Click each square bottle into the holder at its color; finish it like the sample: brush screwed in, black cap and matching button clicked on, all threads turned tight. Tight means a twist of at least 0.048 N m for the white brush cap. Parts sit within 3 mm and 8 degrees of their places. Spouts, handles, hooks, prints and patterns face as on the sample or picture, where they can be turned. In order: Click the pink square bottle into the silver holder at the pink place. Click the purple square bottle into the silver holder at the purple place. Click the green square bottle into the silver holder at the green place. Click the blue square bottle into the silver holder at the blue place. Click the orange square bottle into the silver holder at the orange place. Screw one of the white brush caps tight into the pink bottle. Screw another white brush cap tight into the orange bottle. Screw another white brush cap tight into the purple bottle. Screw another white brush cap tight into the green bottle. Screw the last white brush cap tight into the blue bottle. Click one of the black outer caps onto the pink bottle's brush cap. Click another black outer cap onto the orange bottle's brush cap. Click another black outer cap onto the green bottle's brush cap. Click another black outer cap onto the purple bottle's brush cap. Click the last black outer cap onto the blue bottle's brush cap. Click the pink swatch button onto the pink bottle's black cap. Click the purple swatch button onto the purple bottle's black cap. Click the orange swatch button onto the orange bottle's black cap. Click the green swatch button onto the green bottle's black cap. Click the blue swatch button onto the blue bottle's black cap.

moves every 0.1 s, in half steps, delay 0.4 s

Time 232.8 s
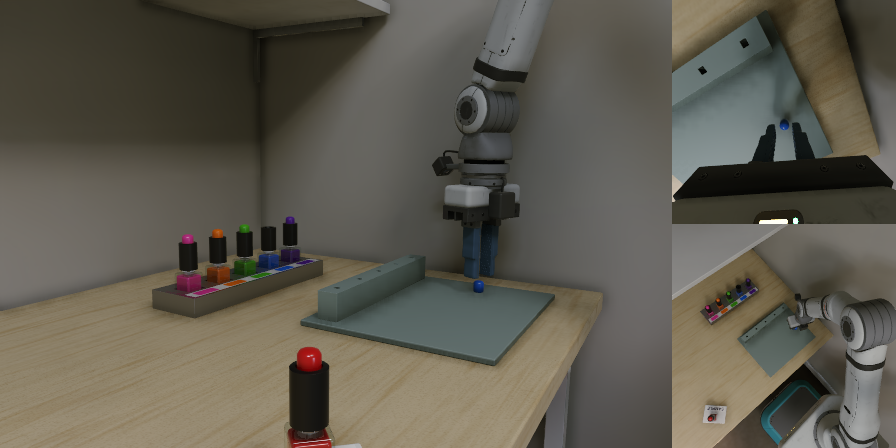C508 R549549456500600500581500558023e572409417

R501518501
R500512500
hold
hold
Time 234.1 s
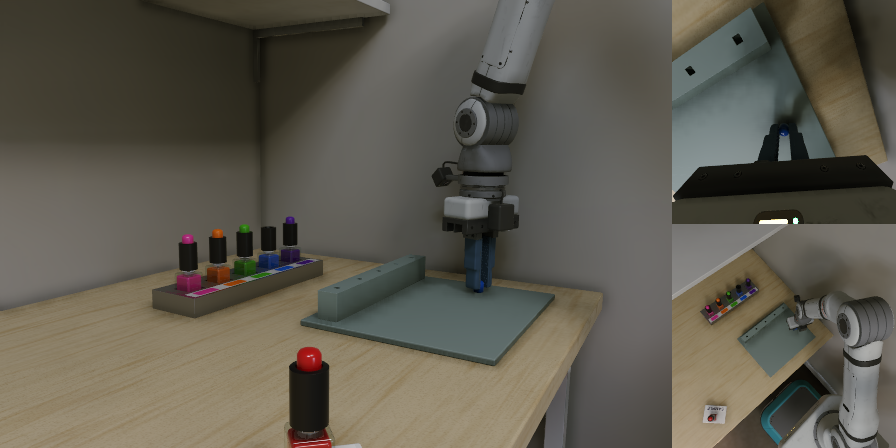C508 R549553456501600500582500558013e570411419

R489470503
R461460510
R431458518
R407464522
R399472526
R396476526
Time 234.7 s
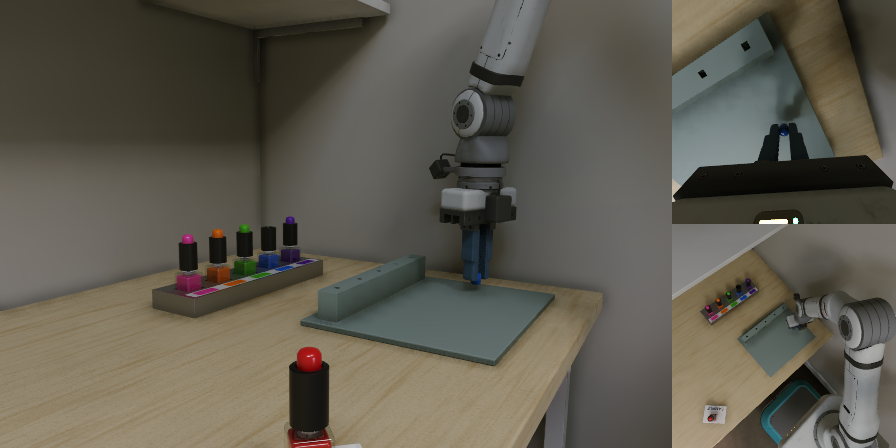C508 R547549457501600500582500558013e571410418

R395478527
R396478526
R396478526
R397478527499500501500
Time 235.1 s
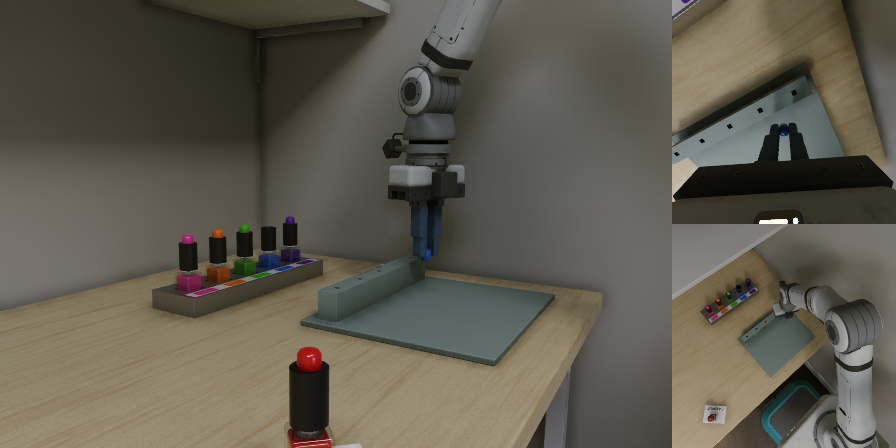C508 R527542462501600500582499558013e564411415

R397480527
R396480526
R396478526
R402478525
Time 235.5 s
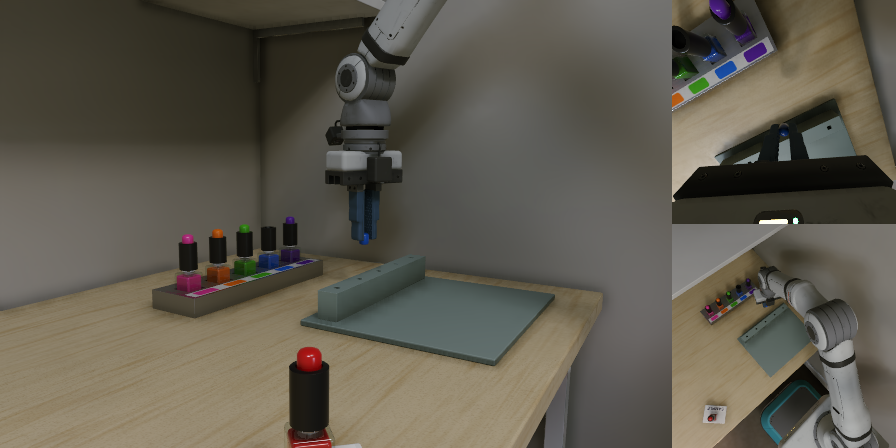C508 R505537468501600499582499558013e554418415

R412482524
R437488517
R463496510
R485498505
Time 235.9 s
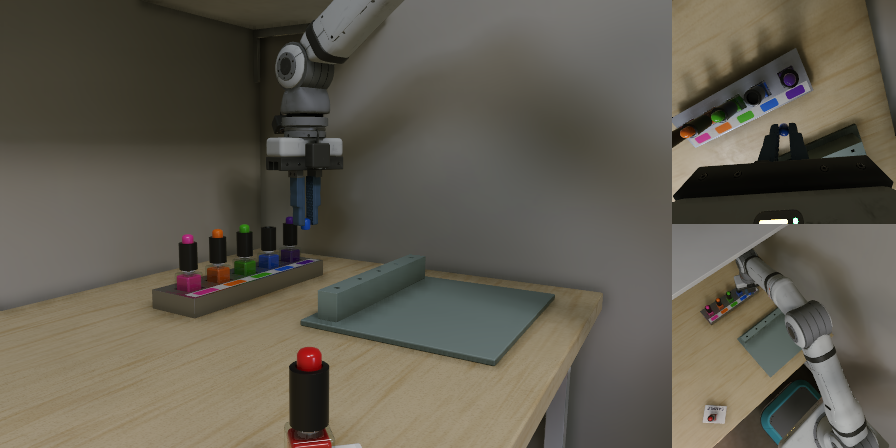C508 R482533473501600499582500558013e544431416

hold
hold
hold
R500508500
